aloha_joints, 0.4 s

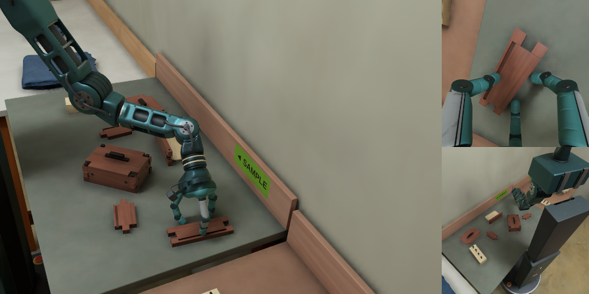R joints 13 26 56 -50 -61 -104, 542 -204 21, 6 -19 -98, -32 93 -20, 61, tips 0 -39 153, 34 20 152, -34 19 152. Torso joints 811. Base. Camera 513 -1072 860, 7 82 -56, 100 -4 7
[0.219, 0.452, 0.978, -0.874, -1.058, -1.815, 0.42, 0.000, -0.039, 0.153, 0.034, 0.020, 0.152, -0.034, 0.019, 0.152, 0.811, 0.000, 0.000, 0.000]

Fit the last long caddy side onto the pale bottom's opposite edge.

[0.220, 0.458, 0.959, -0.880, -1.048, -1.803, 0.39, 0.000, -0.036, 0.153, 0.032, 0.019, 0.152, -0.032, 0.018, 0.152, 0.811, 0.000, 0.000, 0.000]
